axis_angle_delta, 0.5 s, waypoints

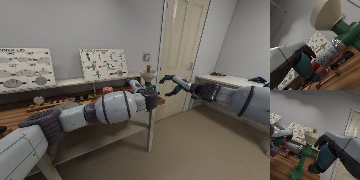R 850 -255 1026, 59 51 -62, 59 25 77, 76, tips 21 9 153, 30 106 155, 6 106 155. L 890 2 993, 63 48 -61, -61 -18 -77, 68, tips 21 -14 154, 30 -102 155, 6 -102 155. Base. Head -4 23. Camera 270 -6 1264, 92 -6 -39, -7 -100 0

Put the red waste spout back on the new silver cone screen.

right thumb: 0.0 0.0 0.0; index: 0.0 0.0 0.0; middle: 0.0 0.0 0.0
left position: -2.4 -1.5 2.4; gripper: 6.8; thumb: 0.0 0.0 0.0; index: 0.0 0.0 0.0; middle: 0.0 0.0 0.0
